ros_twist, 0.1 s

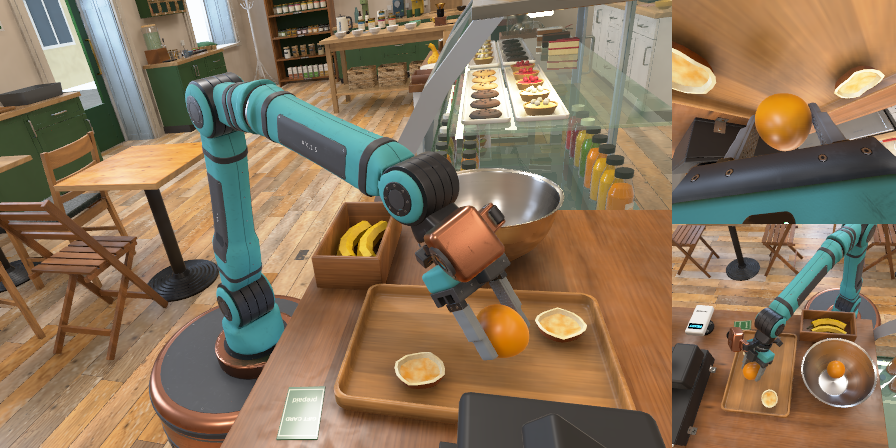R 747 -461 967, 49 -34 -80, 57 82 -1, 66. Camera 716 -955 1394, -30 84 -45, 95 27 -14

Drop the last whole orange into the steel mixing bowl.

twist: {linear: {x: 0.010, y: 0.150, z: 0.169}, angular: {x: -0.01, y: 0.11, z: 0.18}}
gripper: {position: 0.062}
